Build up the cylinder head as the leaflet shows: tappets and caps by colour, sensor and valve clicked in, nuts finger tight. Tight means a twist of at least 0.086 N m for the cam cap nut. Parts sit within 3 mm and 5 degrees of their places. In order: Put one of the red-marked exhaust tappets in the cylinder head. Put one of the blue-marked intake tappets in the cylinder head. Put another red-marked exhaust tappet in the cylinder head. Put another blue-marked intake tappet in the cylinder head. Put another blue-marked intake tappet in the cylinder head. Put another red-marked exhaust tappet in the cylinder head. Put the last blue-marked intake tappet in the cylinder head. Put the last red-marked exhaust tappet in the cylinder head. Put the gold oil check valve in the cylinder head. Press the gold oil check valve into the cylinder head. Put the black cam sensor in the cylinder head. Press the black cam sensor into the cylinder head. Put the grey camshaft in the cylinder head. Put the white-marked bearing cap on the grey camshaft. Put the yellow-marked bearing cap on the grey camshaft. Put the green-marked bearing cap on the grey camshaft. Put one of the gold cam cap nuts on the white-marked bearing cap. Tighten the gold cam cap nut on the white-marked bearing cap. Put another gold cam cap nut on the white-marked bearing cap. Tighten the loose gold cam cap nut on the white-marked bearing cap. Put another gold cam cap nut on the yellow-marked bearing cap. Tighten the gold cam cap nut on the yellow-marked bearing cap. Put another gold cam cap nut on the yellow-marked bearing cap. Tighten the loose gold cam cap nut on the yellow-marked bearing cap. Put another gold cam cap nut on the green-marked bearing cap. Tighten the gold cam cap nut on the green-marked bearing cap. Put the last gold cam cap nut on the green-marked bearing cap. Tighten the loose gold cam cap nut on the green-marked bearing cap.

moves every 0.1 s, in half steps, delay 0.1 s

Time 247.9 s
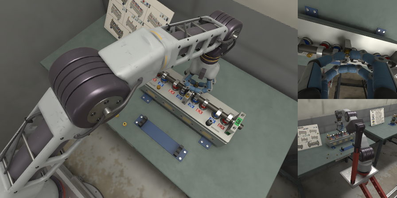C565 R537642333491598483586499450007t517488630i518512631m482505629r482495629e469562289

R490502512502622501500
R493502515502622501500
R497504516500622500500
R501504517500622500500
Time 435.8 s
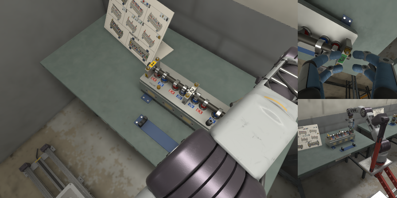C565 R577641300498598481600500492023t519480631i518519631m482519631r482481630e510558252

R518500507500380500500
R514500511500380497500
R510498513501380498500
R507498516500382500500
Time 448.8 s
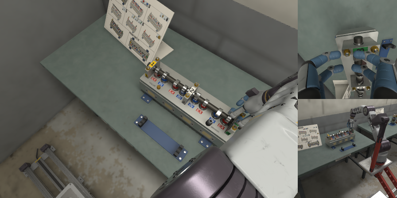C565 R574643309486598515427500432026t519479631i518521631m482518630r482482630e511554245

hold
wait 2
R498486499
R497470495t500499500i500502500m500502500r500498500
R487450484t500495500i500505500m500506500r500495500
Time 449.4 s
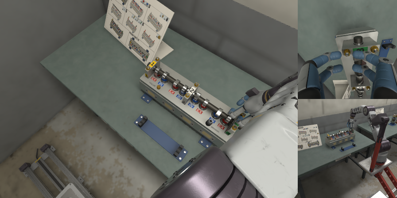C565 R574642309486598515427500431023t518480631i518519631m482519630r482481630e511553245

R478438474t500492500i500508500m500509500r500491500
R465430461t500490500i500510500m500510500r500489500
R457430451t500492501i500509501m500509501r500491501
R457438451
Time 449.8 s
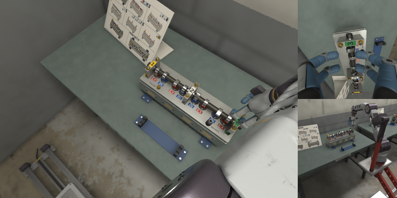C565 R570630303487598515427501432039t518472631i518527631m482527631r482473630e505545240

R465452458m500503501r500497501
R476470470r500499501
R483480480
R492492491
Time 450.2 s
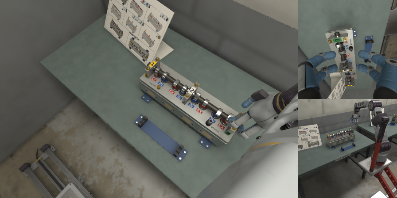C565 R562619294487598515427501432049t518467632i518532632m482533632r482467632e496535232

hold
hold
hold
hold
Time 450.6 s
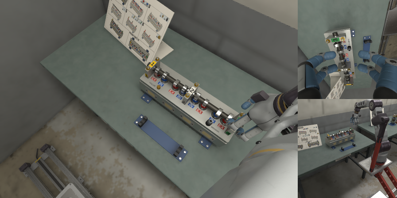C565 R561618293487598515427500431049t518467632i518532632m482533632r482467632e495534231

hold
hold
hold
hold
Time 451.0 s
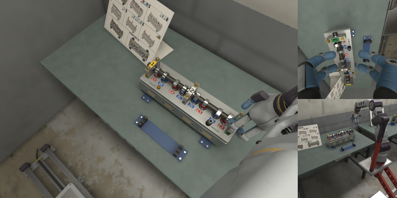C565 R561618293486598515427500431049t518467632i518532632m482533632r482467632e495534231

hold
hold
hold
hold
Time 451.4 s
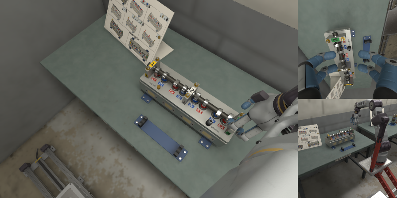C565 R561618293486598515427500431049t518467632i518532632m482533632r482467632e495534231

done
